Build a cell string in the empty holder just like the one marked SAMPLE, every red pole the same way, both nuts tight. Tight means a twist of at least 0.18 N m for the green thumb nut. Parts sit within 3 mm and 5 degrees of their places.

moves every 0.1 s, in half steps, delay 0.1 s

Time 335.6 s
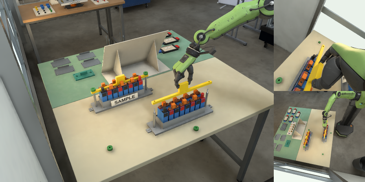C537 R546661481505600491410501457029t514516624i515575625m507545563r490543556e629580499

R502524498504502502500
R502514498
R502504500502500500500
R500498500
hold
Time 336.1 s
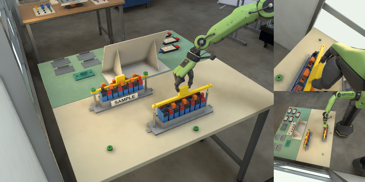C537 R546666481505600494409502458029t514516624i515575625m507545563r490543556e628581499

hold
hold
R500500498502498502500
hold
hold
R500498500
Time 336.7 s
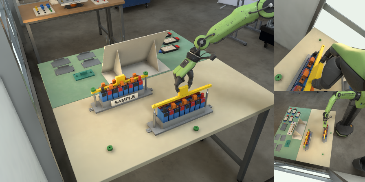C537 R546666481504600495410502457029t514516624i515575625m507545563r490543556e628581498

hold
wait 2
R500502500
R502506498t502519497i502483497
R502510498502502502500
R500510498
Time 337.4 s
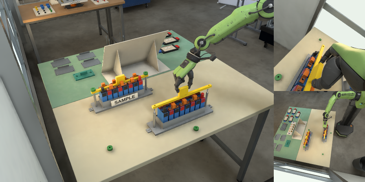C537 R546666481504600495410502457029t514516624i515576625m507545563r490543556e628581498

R500510498502500502500
R502510498502500502500
R502510498502500500500
R502508498502500500500
R502512498504500502500
